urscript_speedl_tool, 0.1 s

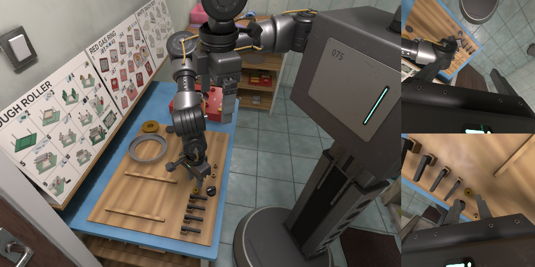R -19 696 489, 1 100 0, -67 0 74, 36. L 32 292 412, 0 100 0, 33 0 -94, 110. Base. Camera 779, 0 69 73, 100 0 0

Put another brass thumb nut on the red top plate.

speedl(in_tool([0.003, -0.002, 0.080, 0.00, 0.00, 0.00]), a=5) # right
rq_move(171) # right
speedl(in_tool([0.000, 0.000, 0.000, 0.00, 0.00, 0.00]), a=5) # left
rq_move(0) # left
set_base([0.000, 0.000, 0.00])
